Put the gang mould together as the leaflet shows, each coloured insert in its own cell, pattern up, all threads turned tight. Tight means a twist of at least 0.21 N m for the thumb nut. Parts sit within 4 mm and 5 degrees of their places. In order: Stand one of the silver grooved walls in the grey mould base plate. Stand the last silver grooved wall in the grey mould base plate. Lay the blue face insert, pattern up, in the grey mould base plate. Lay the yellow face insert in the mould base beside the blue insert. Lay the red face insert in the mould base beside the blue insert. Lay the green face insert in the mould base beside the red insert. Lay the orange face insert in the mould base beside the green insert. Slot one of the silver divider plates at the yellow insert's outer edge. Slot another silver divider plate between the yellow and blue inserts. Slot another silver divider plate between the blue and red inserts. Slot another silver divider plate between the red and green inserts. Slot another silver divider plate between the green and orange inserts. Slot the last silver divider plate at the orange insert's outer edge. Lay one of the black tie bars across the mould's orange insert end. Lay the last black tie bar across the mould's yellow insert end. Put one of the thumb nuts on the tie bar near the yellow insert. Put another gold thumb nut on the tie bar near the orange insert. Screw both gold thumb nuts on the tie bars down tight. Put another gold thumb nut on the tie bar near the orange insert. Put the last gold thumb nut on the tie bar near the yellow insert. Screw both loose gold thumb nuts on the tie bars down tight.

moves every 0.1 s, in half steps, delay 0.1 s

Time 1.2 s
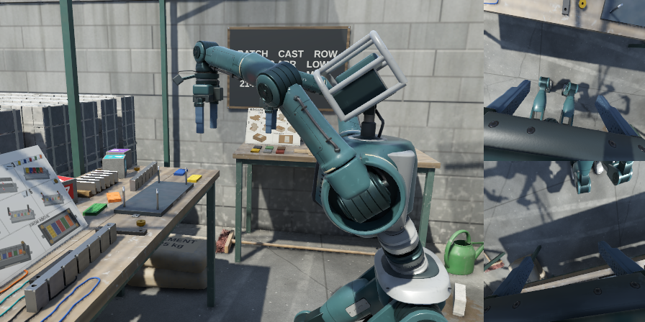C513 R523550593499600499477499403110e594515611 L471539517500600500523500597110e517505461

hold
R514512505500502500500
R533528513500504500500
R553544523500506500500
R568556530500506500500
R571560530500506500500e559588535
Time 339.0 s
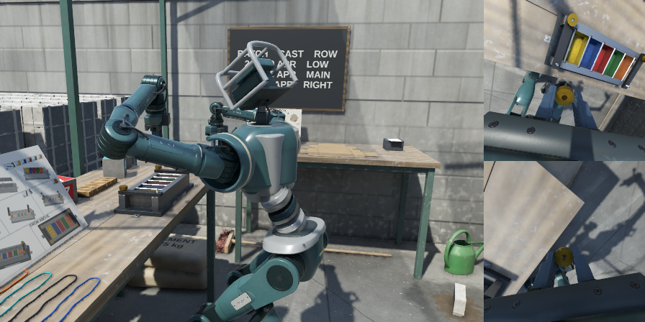C513 R463592710499600500576500565028e536549693 L425561560498597524501476597028e416541480

R416494448506498505500 L494514501496434499500
R418494436508498506500 L494516501497430498500
R422496427507496508500 L496516499497430498500e504480508
R434494419507496508500 L496516499497430498500e504476511
R445494411508498509500 L497516500497428498500
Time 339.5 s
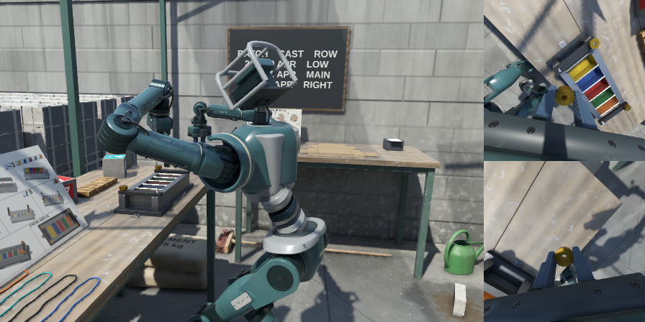C513 R441591694494600507574500567028e519545690 L423565560487598516445479581028e417537482

R458494404508498509500e465478483 L497516500498428496500
R473494401507496508500 L498514499498430496500
R488494397507496508500 L498516499498428496500
R498494398506498505500 L498516499498428496500e502482514
R508498398506498505500 L498516499500428497500
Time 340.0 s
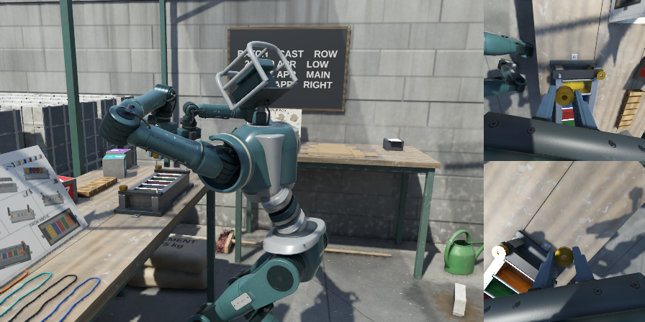C513 R432590668487598514572500569028e510540686 L423569560484599503406483529028e417532487

R515504405505498506500 L500516500501430496500
R513522434 L500516500501428496500
R509536466 L499514502501428496500
R504528488500500500500 L500516503502430497500e504488508
R500510497 L500516503502428497500
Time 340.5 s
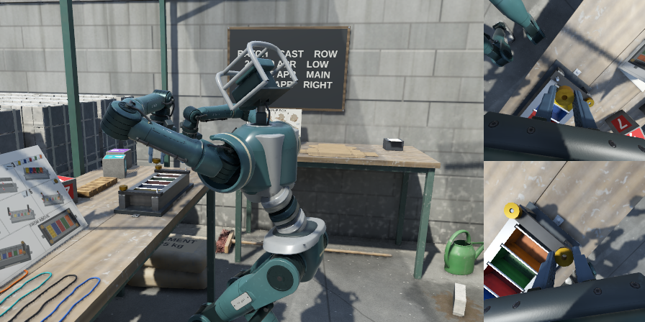C513 R435594647483597517571500570028e504538683 L422574560489599494408487463028e417530490

R500500500 L502514501502428497500
L500516503502430497500
L500516503503430500500
L500516503503428500500e504494498
L500516503504428498500e506492495
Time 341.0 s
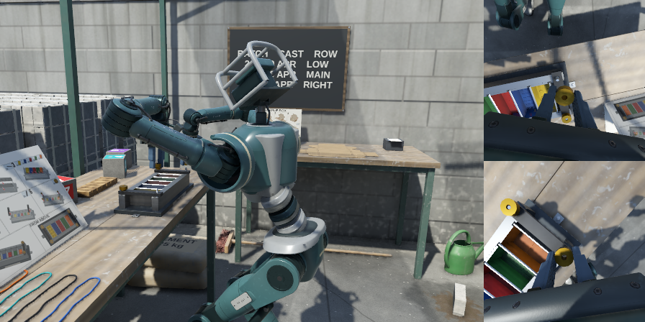C513 R435595647483597518571500570028e504538683 L422579561497600491457491410028e417528490

L499516504504430498500
L498516503504430501500
L498516503503428502500
L499514504503428502500
L499514504504428501500
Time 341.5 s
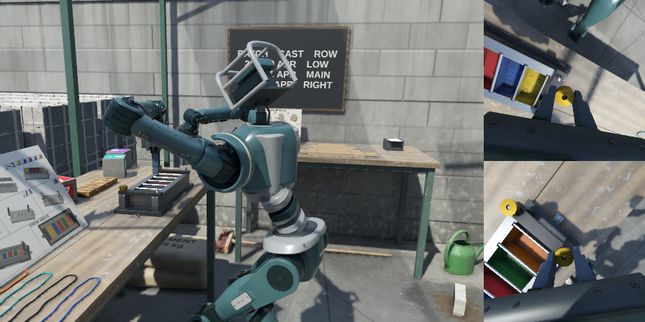C513 R435595647483597518571500570028e504538683 L422583562501600495516495401028e418527489

L498516503504430501500e508490496
L498518503502430501500
L499522504500430503500
L498530503502434504500
L499536502503452502500
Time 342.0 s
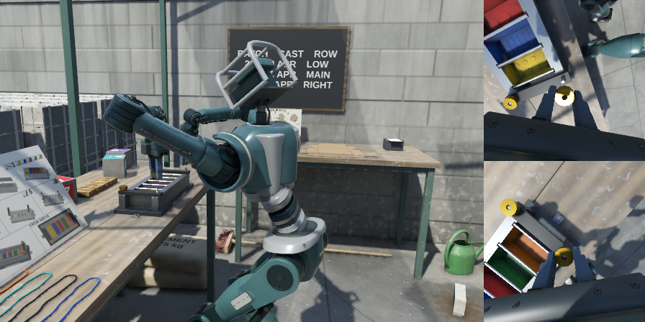C513 R435595647483597518571500570028e504538683 L422588563501600499574498433028e419525489

L499538502502472501500
L500524500500488500500
L500508500
hold
hold
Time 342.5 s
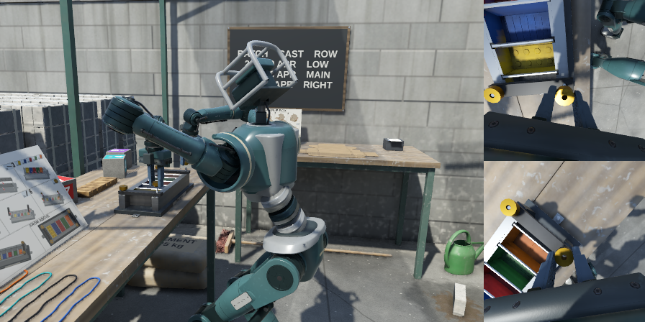C513 R435595647483597518571500570028e504538683 L421595563500600500589500454028e419526489

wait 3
L500498503
hold
L500500500
hold
hold
R500504497 L502504501
R502508494 L502508501499500502500
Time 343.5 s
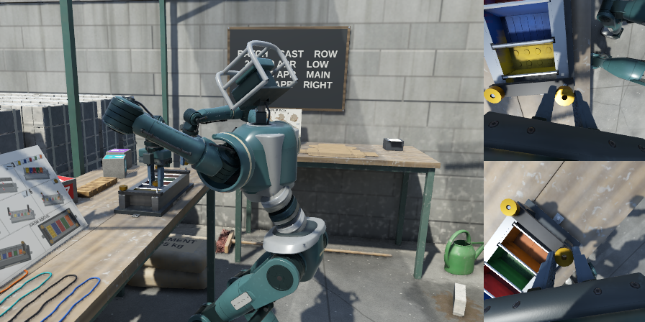C513 R435595647483597518571500570028e504538683 L421595563500600501589500453028e419526489

R502510494 L500510500
R501510496 L500510500
R500510497 L501510498
R498510499 L501510498
R500510500 L500510500
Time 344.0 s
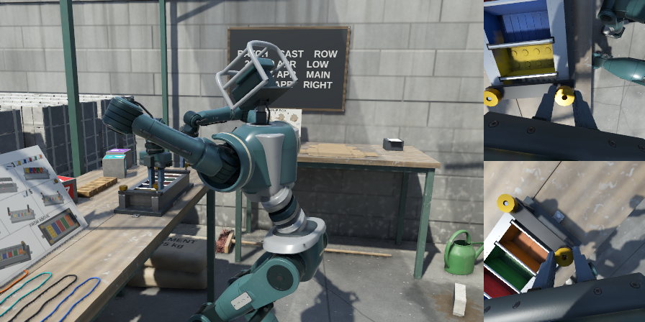C513 R435598646483597518571500570028e503539683 L421598563500600500589500454028e418527490

R500510500 L500510500
R500516500 L500510500
R500500500 L499498502
hold
hold
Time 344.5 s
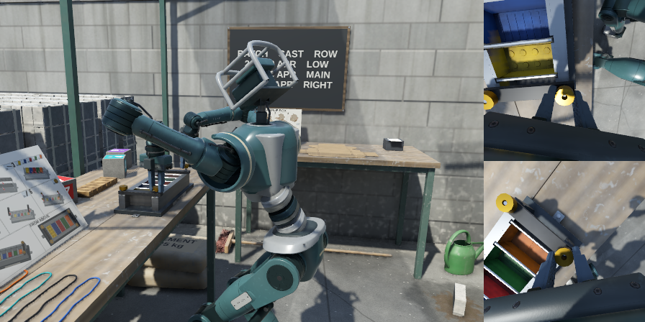C513 R435598646483597518571500570028e503539683 L421600563500600500589500454028e417528490

hold
hold
hold
hold
R499502502
R496502502
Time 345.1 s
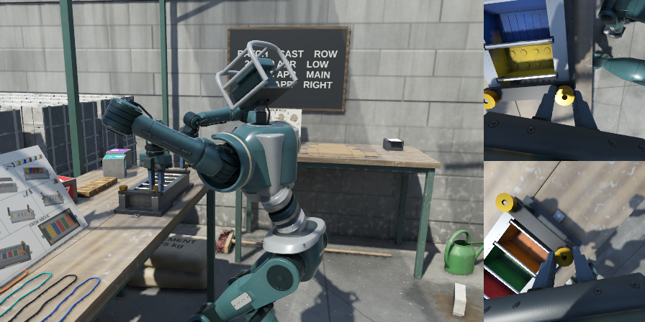C513 R435598646483597518571500570028e503539683 L421599564500600500589500453028e417527490

R497504500
hold
R500504497
R501504496
R504502495
hold
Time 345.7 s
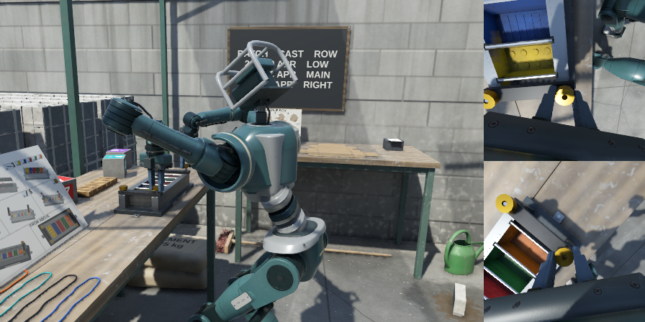C513 R435598646482597518572500570028e503539683 L421599564500600500589500453028e417527490

R502504497
R504504498
R504504501
hold
R503504502
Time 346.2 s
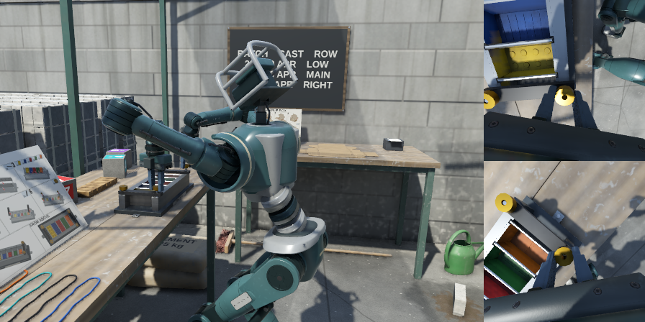C513 R435598646482597518571500570027e503540683 L421599564500600500589500454028e417527490

R500500503
R500502503
R498502503
R498502503
R496502502500500500500
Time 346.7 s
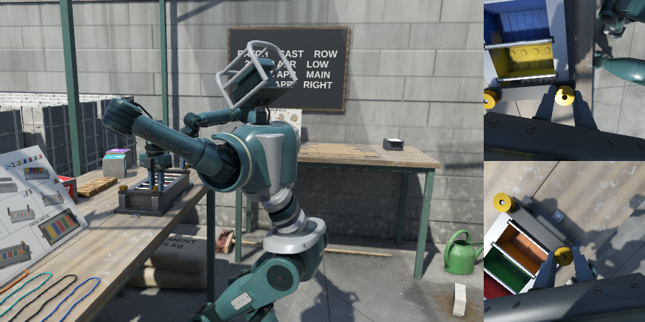C513 R435599646483597517571500570027e503540684 L421599564500600500589500453028e417527490

R497504500
R496502499
R498502499
hold
R501500498
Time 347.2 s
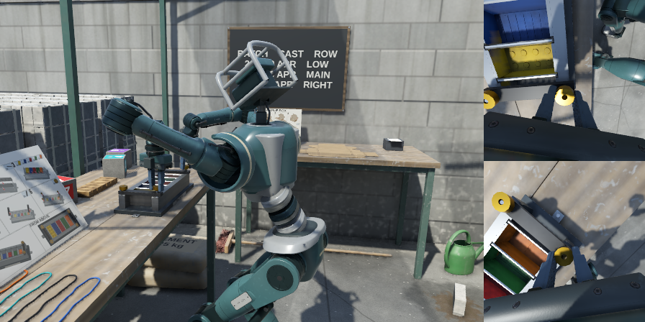C513 R435600646483597517571500570027e503540683 L421599564500600500589500453028e417527490

hold
R500500500
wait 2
R500504500 L502504501
R500508500 L502510501
R500510500 L500512500
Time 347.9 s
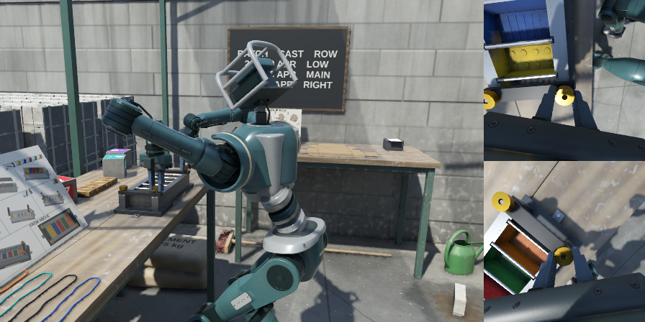C513 R435600646483597517571500570027e503541684 L421599564500600500589500453027e417527490

R500500500 L500500500
hold
hold
hold
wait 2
L500500500500522500505
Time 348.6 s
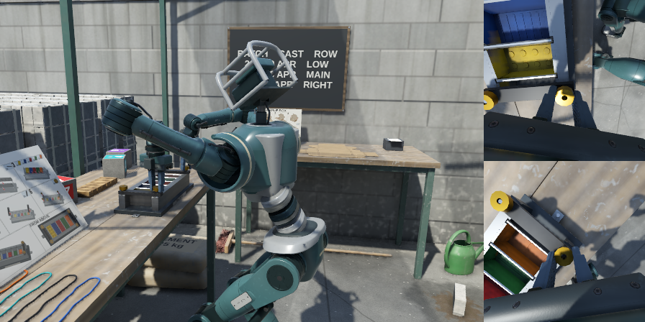C513 R435600646483597517571500570027e503541684 L421600564500600500589500453027e417528490

L500500500500550500500
L500500500500578500500
L499500502502598501500
L500500500502608501500e494516495
L500500500500612500500
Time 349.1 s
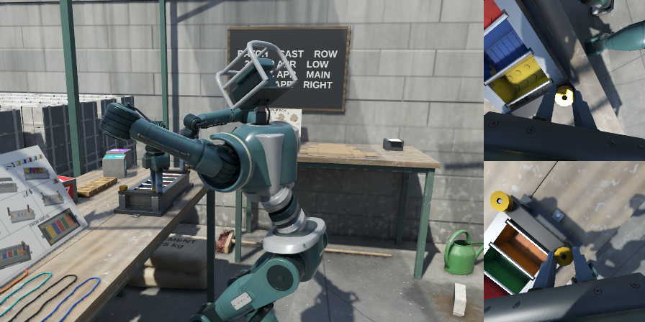C513 R435600646483597517571500570027e503541684 L421600564499600500551500414027e416531490

L500500500500612500500
L500500500502612501500e495516496
L500500500503612500500
L500500500501612498500
L500500500500612500500e494514501
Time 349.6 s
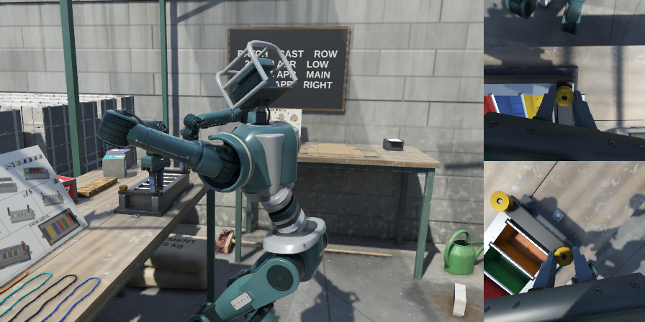C513 R435600646483597517571500570027e503541684 L421600564499600500451500413027e414536489

L500500500502612501500
L500500500500610500500
L500500500500610500500e496512499
L500500500502612501500
L500500500500612500500
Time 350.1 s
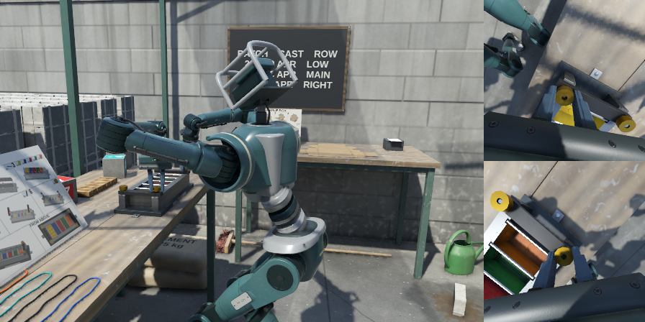C513 R435600646483597517571500570027e503541684 L422600564500600500400500500027e412540489

L500500500500612500500e497510498
L500500500502610501500
L500502500502612501500
L498502499500612500500e497510498
L498502499500612500500
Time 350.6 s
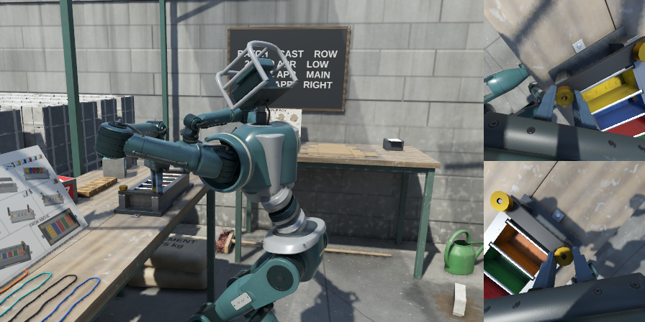C513 R435600646483597517571500570027e503541684 L422600564500600500450500587027e411544489

L498502499502612501500
L498502499502610501500e498510499
L498502499500612500500
L498502499500612500500
L498502499500612500500
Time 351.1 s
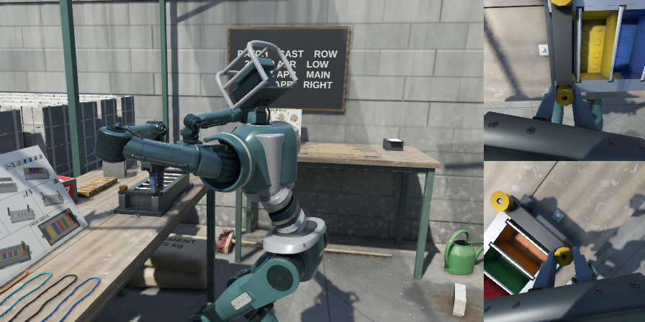C513 R435600646483597517571500570027e503541684 L422600564500600500560500580027e410547489

L498502499500612500500e498508499
L498500499500604500500
L500500500500564500500
hold
L500500500500504500500
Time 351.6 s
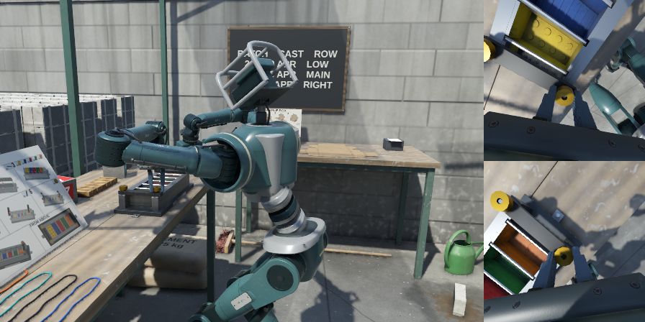C513 R435600646483597517571500570027e503541684 L422600564500600500599500513027e410549489

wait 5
L500502497
hold
hold
L500500500
hold
hold
hold
R500500500500500500517 L500502500500476500510
R500500500498500499500 L500502500500448500500
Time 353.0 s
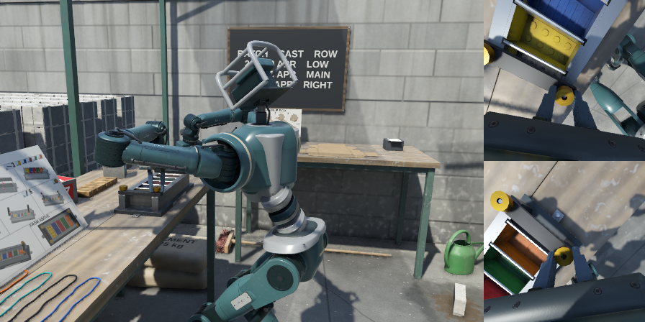C513 R435600646483597517571500570027e503541684 L422600564500600500599500511027e410549489

R501500498490500490500 L500500500500420500500
R501500498482500481500 L500500500500398500500e502490497
R500500497477500477500 L500500500500388500500
R498498499477498477500 L500500500500386500500e504486498
R500498500485482486500 L502498501501386498500
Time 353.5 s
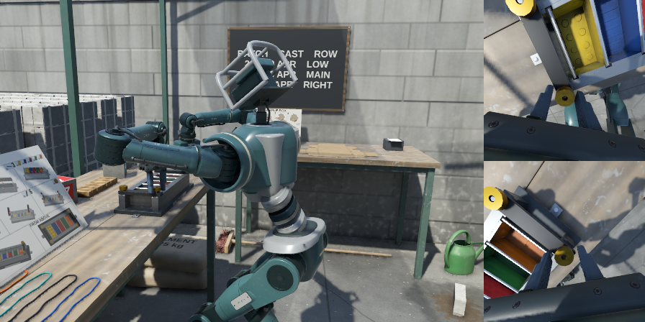C513 R435600646494600506571500570044e501543684 L422600564499600500562500578037e410548489

R502500501495464496500 L502498501501386498500
R500500500500442500500 L500500500500388500500e504484498
R500500500500424500500 L500500500498388499500
R500500500500416500500 L500498500498386499500
R500500500500416500500 L500498500500386500500
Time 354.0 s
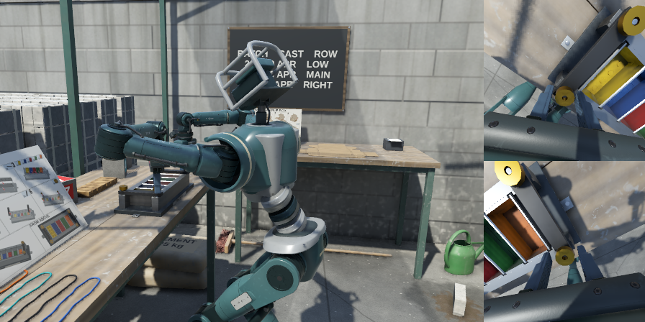C513 R435600646500600499536501593044e500545684 L422600564500600500461500592037e411544489

R500500500500416500500 L500498500500386500500e506484499
R500500500500416500500 L500500500500386500500
R500500500500416500500e500500500 L499500502500386500500
R500500500500414500500 L500500500500386500500
R500500500500416500500 L500498500500388500500e506482502
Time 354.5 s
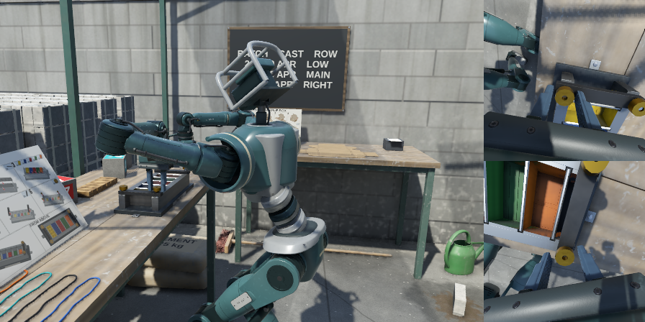C513 R435600646500600500459500591044e500547684 L422600564500600500400500510037e412541489

R500500500500416500500 L500498500498386499500
R500500500500416500500 L500500500498384499500
R500500500500416500500 L500500500500386500500e507482501
R500500500500416500500 L500498500500388500500
R500500500498414499500 L500498500500386500500
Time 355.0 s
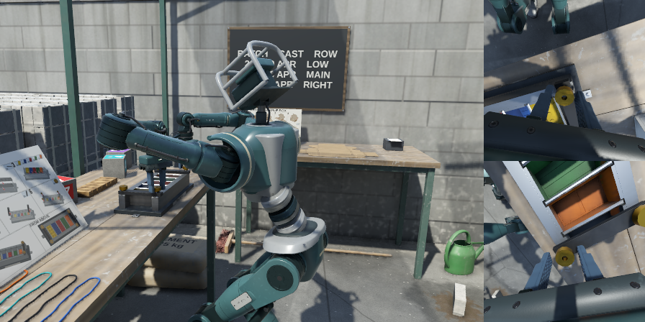C513 R435600646500600500406500534044e500549684 L422600564500600500444500417037e414536489

R500500500498414499500 L500500500498386499500e506482502
R500500500500416500500 L500500500498386499500
R500500500500416500500 L500498500500384500500
R500502500500416500500e498502499 L500498500500386500500e510478503
R500500500500416500500 L500500500500388500500
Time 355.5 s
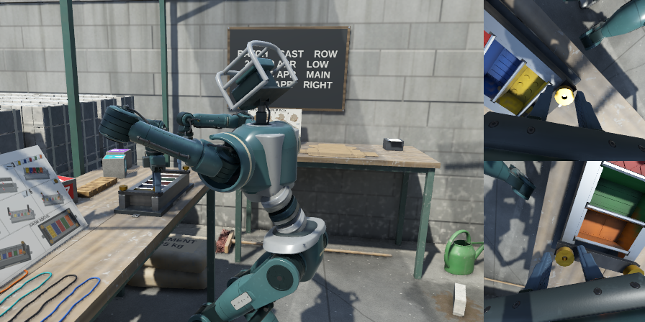C513 R435600646500600499410500456044e499552685 L422599564500600500546500411037e415532489

R502500501500416500500 L500500500500396500500
R500500500501414498500 L500500500500434500500
R500500500500414500500 L500500500498476499500
R500500500500416500500
R500500500500416500500 L500500500500500500500
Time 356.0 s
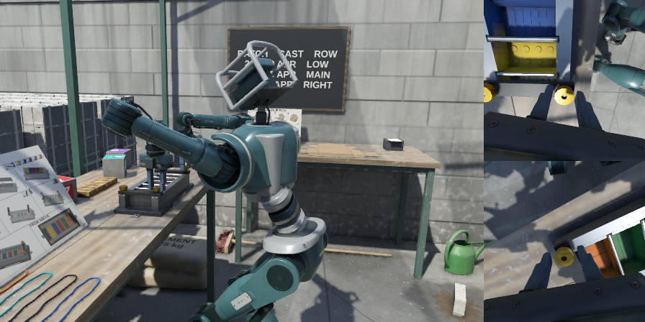C513 R435600646500600500477500403044e499554685 L422599564500600500593500464037e417528490

R498500499500416500500e500500500
R500500500500422500500
R500500500500452500500
R500500500501482498500
hold
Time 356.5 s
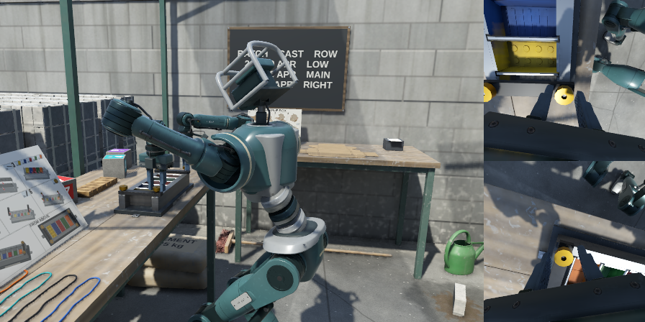C513 R435600646500600500536500407044e499554685 L422599564500600500593501464037e417528490

hold
R500500503499526502480 L500500500500524500487
R500500503499552502500 L502500501500552500500
R499500502499580502500 L502500501500580500500e494510501
R499500502500602500500 L500500500500600500500
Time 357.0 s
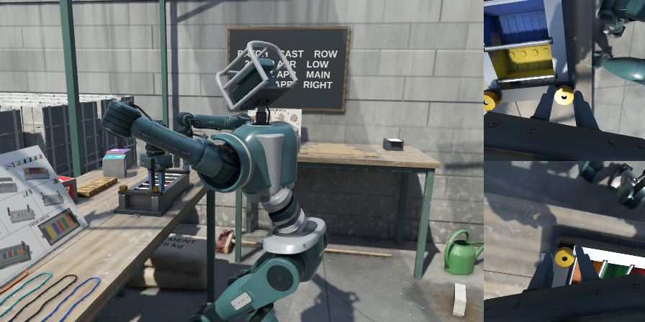C513 R435600646500600500520500402033e499554685 L422599564499600500585501447028e417529490

R499500502500610500500 L500500500500610500495
R499500502500614500500e503488500 L500500500500614500500e492518497
R499500502500614500495 L500500500502614501500
R499500502500614500500 L500500500502614501500
R499500502500614500500 L499500502500614500500e494514498
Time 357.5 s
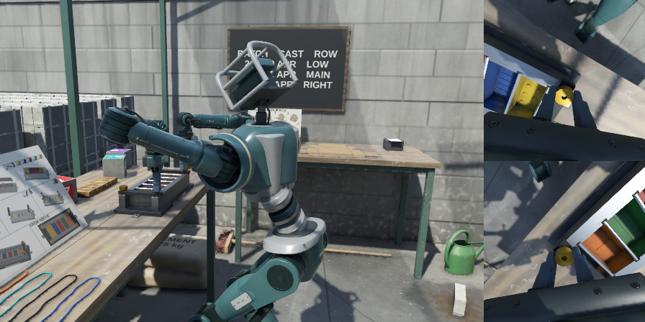C513 R435600646500600499427499432027e499552685 L422599564500600500500500400027e415534489

R500500503500612500500 L499500502500614500500
R500500503500614500500e501488498 L499500502503616500500
R499500502500614500500 L499500502503614500500
R499500502500614500500 L499500502502614501500e496512499
R502500501500612500500 L500500503502614501500
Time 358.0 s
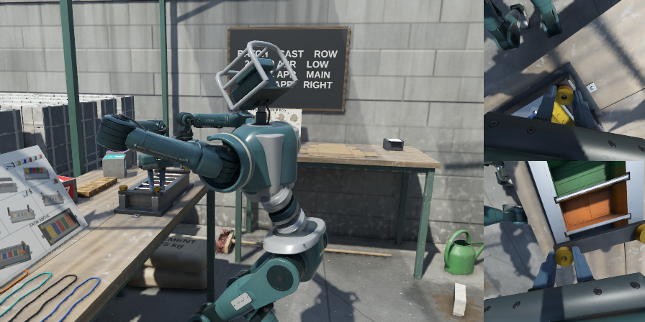C513 R435600646500600499405500531027e500550685 L422599564500600500412500453027e413539489

R502500501500614500500 L500500503502616501500
R502500501500614500500e502486497 L500500503501614498500e496512499
R500500500500614500500 L500500503501614498500
R500500500500612500500 L502500501503614500500
R500500500500612500500 L502500501503614500500e498510499
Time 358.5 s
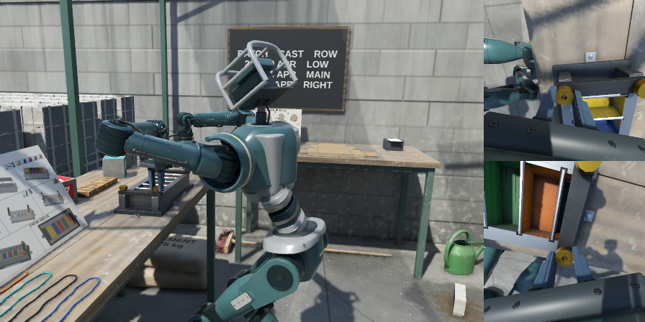C513 R435600646500600499482501598027e500547684 L421599564500600500417500555027e412542489

R502500501500614500500 L502500501500614500500
R502500501500614500500e502484497 L502500501500614500500
R500500500500614500500 L502500501501614498500
R500500500500612500500 L502500501501614498500
R500500500500612500500 L502500501502614501500e498508499
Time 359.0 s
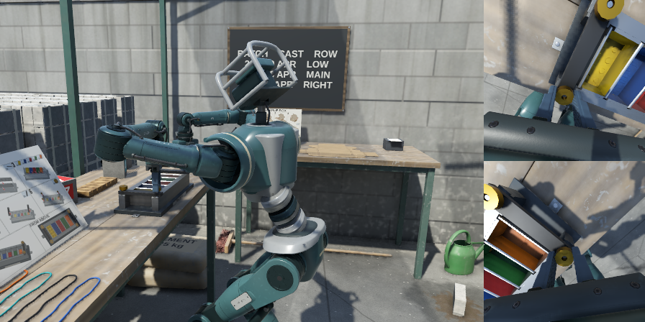C513 R435600646500600499577501563027e501544684 L421599564500600500509500600027e411546489

R500500500500614500500 L502500501502614501500
R500500500500612500500e499484494 L503500500501614498500
R500500500500614500500 L503500500501614498500
R500500500500606500500 L501500498500606500500
R500500500500566500500 L501500498500566500500
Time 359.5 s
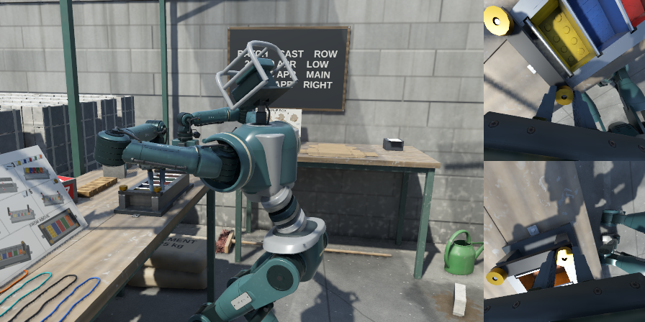C513 R435600646500600499593500463027e501540683 L421599564499600500592500539027e410549489

R500500500500522500500 L501500498500524500500
hold
hold
R500500500500476500510 L500500500500474500510e503488500
R500500500500450500500 L500500500500448500500
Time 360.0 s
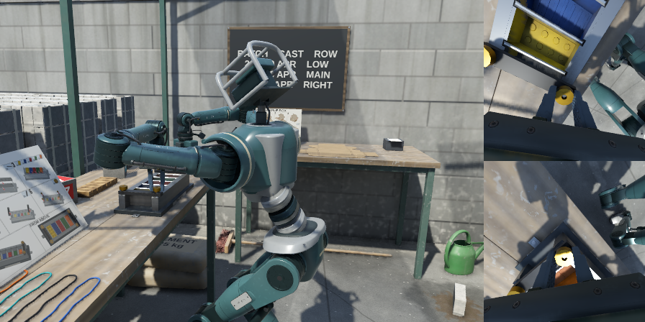C513 R435600646500600499578500438027e501540682 L422599564499600500600500510027e410550489

R500500500500422500500 L500500500500420500500
R499500502500400500500e499508502 L500500500498398499500
R500500500500388500500 L500500500498388499500
R500500500500386500500 L500500500500386500500e504486498
R500500500500386500500 L500500500500384500500
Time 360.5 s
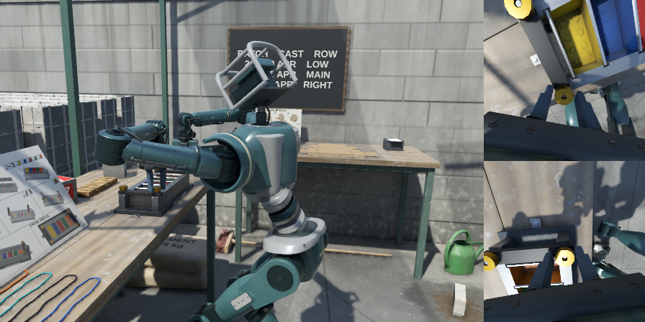C513 R435600646500600499600500509037e501542683 L422599564500600500564500577037e410548490

R500500500500388500500 L500500500500386500500
R500500500500388500500 L500500500500386500500e504486498
R500500500500388500500 L500500500500386500500
R500500500500386500500e499506502 L500498500500386500500
R500500500500386500500 L500500500498386499500
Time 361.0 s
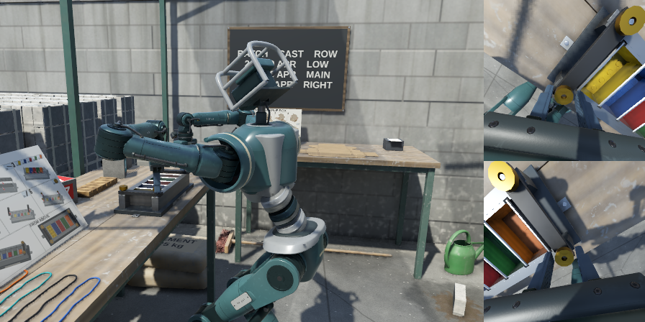C513 R435600646500600499530501595037e500546684 L422599564500600500452500588037e411543489

R500502500500386500500 L500500500500386500500e506484499
R500502500500386500500 L500500500500386500500
R500498500500388500500 L500500500500388500500
R500500500500388500500 L500500500500386500500e504484501
R500500500500388500500 L502500501500386500500
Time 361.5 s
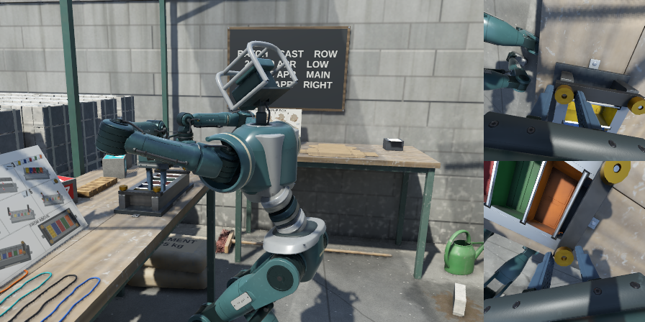C513 R435600646500600500438500579037e500549684 L421599564500600500401500511037e412541489

R500500500500386500500 L502500501500386500500
R500500500500386500500e498504499 L500500500498386499500e506484502
R500500500500388500500 L500500500498388499500
R500500500500388500500 L500500500500388500500
R500500500501388498500 L500500500500386500500e507482501
